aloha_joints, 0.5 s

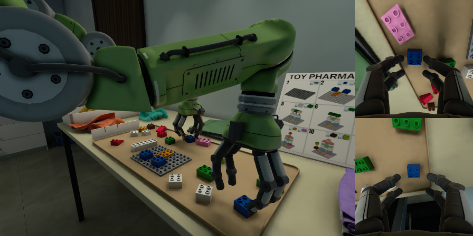R joints 20 -18 47 73 124 141 -157, 390 -317 817, -14 2 -99, -15 -99 0, 54, tips 18 -35 146, 18 35 146, -18 35 147, -18 -35 147. L joints -21 33 16 36 24 -103 39, 597 35 793, 3 13 -99, -96 26 0, 39, tips 18 26 147, 18 -29 146, -18 -28 147, -18 28 146. Torso joints 746. Base. Camera 118 -455 1031, 63 74 -24, 75 -66 -3
[-0.369, 0.572, 0.281, 0.625, 0.425, -1.803, 0.679, 0.31, 0.018, 0.026, 0.147, 0.018, -0.029, 0.146, -0.018, -0.028, 0.147, -0.018, 0.028, 0.146, 0.349, -0.319, 0.813, 1.278, 2.159, 2.462, -2.735, 0.43, 0.018, -0.035, 0.146, 0.018, 0.035, 0.146, -0.018, 0.035, 0.147, -0.018, -0.035, 0.147, 0.746, 0.000, 0.000, 0.000]

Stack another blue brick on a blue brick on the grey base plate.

[-0.369, 0.576, 0.272, 0.621, 0.418, -1.790, 0.674, 0.22, 0.018, 0.020, 0.146, 0.018, -0.026, 0.147, -0.018, -0.018, 0.147, -0.018, 0.019, 0.146, 0.349, -0.319, 0.813, 1.278, 2.159, 2.462, -2.735, 0.43, 0.018, -0.035, 0.146, 0.018, 0.035, 0.146, -0.018, 0.034, 0.146, -0.018, -0.035, 0.147, 0.746, 0.000, 0.000, 0.000]
